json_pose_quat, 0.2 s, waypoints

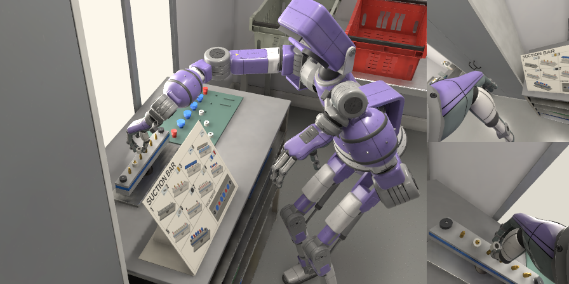R 698 -221 915, 0 0 -100, 74 -67 0, 12, tips 15 33 124, 24 62 125, 6 59 125, -10 43 56. L 434 388 1221, 0 0 -100, -100 0 0, 96, tips 15 12 123, 21 -106 124, 4 -106 125, -13 -107 122. Base. Camera 953 1166 2033, -28 -73 -62, -93 36 0
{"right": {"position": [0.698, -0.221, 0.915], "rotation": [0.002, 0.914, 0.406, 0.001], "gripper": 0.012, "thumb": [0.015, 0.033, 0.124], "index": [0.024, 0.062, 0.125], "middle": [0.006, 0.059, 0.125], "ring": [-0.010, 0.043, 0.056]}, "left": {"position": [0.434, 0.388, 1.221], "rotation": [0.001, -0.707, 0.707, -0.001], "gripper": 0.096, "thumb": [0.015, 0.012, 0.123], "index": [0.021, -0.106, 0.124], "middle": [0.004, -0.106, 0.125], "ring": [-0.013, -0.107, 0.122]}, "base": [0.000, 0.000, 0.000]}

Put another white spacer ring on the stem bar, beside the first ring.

{"right": {"position": [0.697, -0.221, 0.899], "gripper": 0.000, "thumb": [0.016, 0.044, 0.121], "index": [0.023, 0.057, 0.124], "middle": [0.006, 0.055, 0.124], "ring": [-0.010, 0.042, 0.056]}, "left": {"position": [0.434, 0.387, 1.222], "rotation": [0.000, -0.707, 0.707, 0.000]}}
